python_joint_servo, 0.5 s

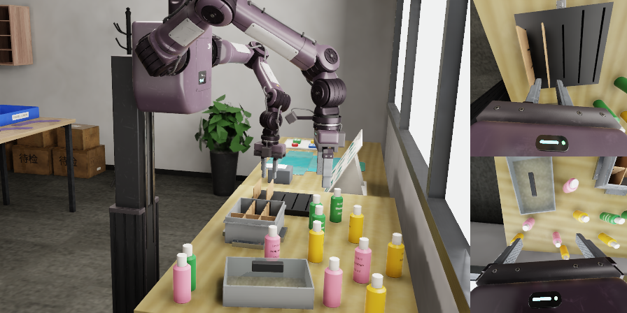R joints -55 145 33 90 -54 28 128, 542 -299 294, 0 0 -100, -19 98 0, 110. L joints 86 71 -125 124 -57 -22 37, 304 284 127, 0 0 -100, 98 -18 0, 30. Torso joints 929. Base. Camera 621 -1544 624, -23 95 -23, 97 24 2
right.servo_j([-0.965, 2.524, 0.568, 1.567, -0.946, 0.485, 2.236])
right.gripper.move(0.110)
left.servo_j([1.496, 1.234, -2.178, 2.157, -0.989, -0.382, 0.637])
left.gripper.move(0.030)
torso.move(0.929)
base.move(0.000, 0.000, 0.000)

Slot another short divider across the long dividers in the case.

right.servo_j([-0.966, 2.526, 0.568, 1.564, -0.946, 0.486, 2.236])
left.servo_j([1.457, 1.339, -2.182, 2.079, -0.923, -0.354, 0.627])
